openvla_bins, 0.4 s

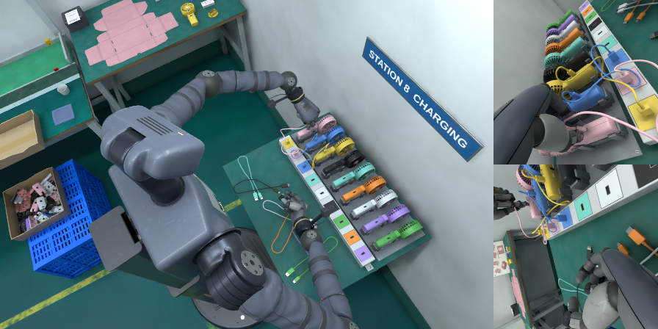R 133 104 1180, -71 -63 32, 49 -12 86, 12, tips 17 28 106, 18 66 108, 6 43 74, -10 40 66, -22 39 59. L 254 -159 1323, 25 41 88, -59 -66 47, 0, tips 10 -38 125, 16 -54 126, 6 -45 63, -10 -43 56, -22 -42 51. Base. Camera 1224, -14 -45 -88

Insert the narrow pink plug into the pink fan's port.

128 128 128 128 128 128 30 128 128 128 128 128 128 128 128 128 128 128 128 128 128 128 130 123 120 128 128 128 0 128 128 128 128 128 128 128 128 128 128 128 128 128 128 128 128 128 128
